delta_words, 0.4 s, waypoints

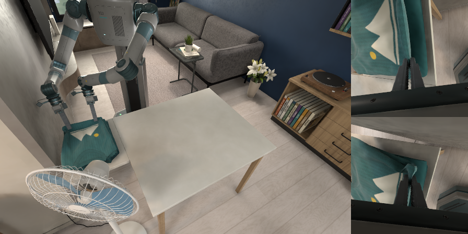R -663 893 803, 27 89 -36, -43 44 79, 8. L -518 891 880, 14 89 -42, -42 44 79, 6. Base. Camera 968, 2 70 72, 100 -3 0

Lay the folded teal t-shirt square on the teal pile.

R right 4 down 1 away 2 tipnear 1 ccw 2 close 2 L right 2 down 2 away 4 tipnear 1 ccw 1 close 2 B500500500
